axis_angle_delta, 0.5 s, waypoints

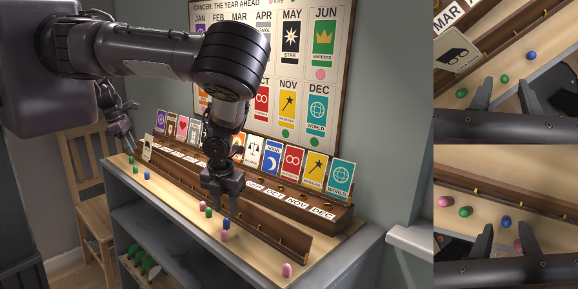R 350 -304 954, 16 5 -99, 28 -96 0, 37. L 367 201 993, 24 -24 -94, -71 -71 0, 38. Base. Camera -185 -823 1428, 65 67 -36, 71 -71 -2

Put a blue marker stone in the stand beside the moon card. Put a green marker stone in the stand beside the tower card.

right position: 0.0 -0.1 -0.8; rotation: -0.17 0.06 -0.98 1.0
left position: 0.0 0.0 -4.6; rotation: -0.54 -0.84 0.01 0.1
base: 0.0 0.0 0.0
